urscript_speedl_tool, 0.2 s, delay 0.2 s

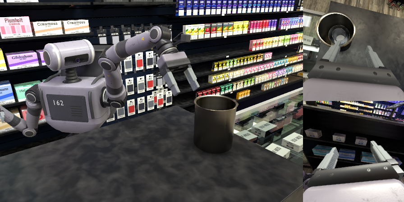R -823 477 1038, 58 7 -81, -75 -33 -57, 94. L 103 233 700, 37 75 -55, -83 0 -55, 72. Camera 1626, -1 36 93, 100 3 0

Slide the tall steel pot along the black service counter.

speedl(in_tool([0.000, 0.000, 0.000, 0.00, 0.00, 0.00]), a=5) # right
rq_move(0) # right
speedl(in_tool([-0.014, 0.004, -0.017, 0.00, 0.00, 0.00]), a=5) # left
rq_move(0) # left
